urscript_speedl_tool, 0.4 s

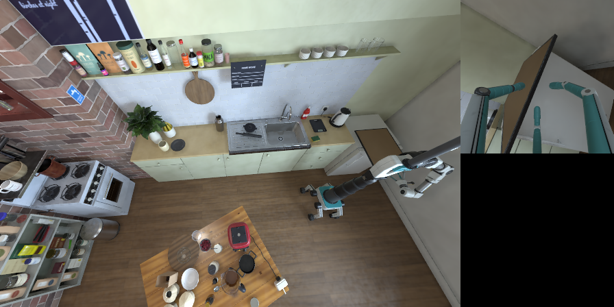R 1840 1697 709, 27 19 94, -9 98 -17, 61, tips 0 -37 200, 32 18 200, -32 18 200. Base. Camera 1698, -3 87 50, 100 4 0

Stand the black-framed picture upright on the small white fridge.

speedl(in_tool([-0.006, 0.007, 0.006, 0.02, -0.02, -0.01]), a=5)
rq_move(165)
set_thumb([0.000, 0.000, 0.000])
set_index([0.000, 0.000, 0.000])
set_middle([0.000, 0.000, 0.000])
set_base([0.000, 0.000, 0.000])
